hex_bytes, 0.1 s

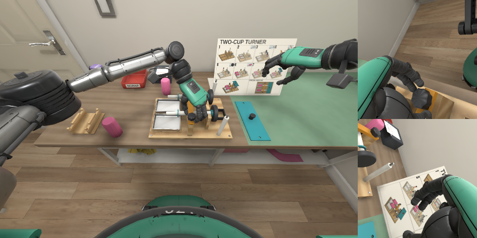R 352 252 399, 6 91 41, -69 -26 68, 41, tips 15 19 124, 24 75 126, 6 75 126, -10 40 66, -22 39 60. L 50 356 301, 0 100 0, -74 1 67, 38, tips 15 -21 124, 24 -74 125, 6 -73 126, -10 -40 66, -21 -39 59. Base. Head 0 46. Camera 495, 0 78 62, 100 0 0

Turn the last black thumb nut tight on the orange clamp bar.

8008008008008008009298008008008008008008008008008008008008008008008087FC7FE7FA7FC5EC9A6800800800800800800800800800800800800800800800800800800800800
